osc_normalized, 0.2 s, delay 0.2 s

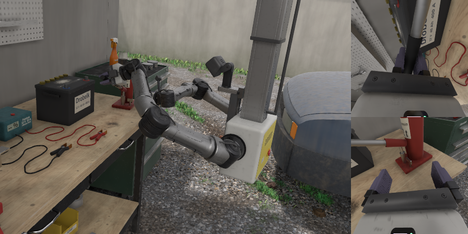R 574 83 999, 95 -26 -17, -26 -96 0, 94. L 652 332 1115, 88 23 -42, -47 25 -85, 22. Base. Camera -334 1570 1514, 41 -85 -33, -88 -46 10

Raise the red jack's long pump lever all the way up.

[-0.029, 0.003, 0.017, 0.001, 0.000, 0.046, -1.00, 0.024, -0.090, 0.143, 0.138, 0.039, -0.001, 0.61, 0.000, 0.000, 0.000]
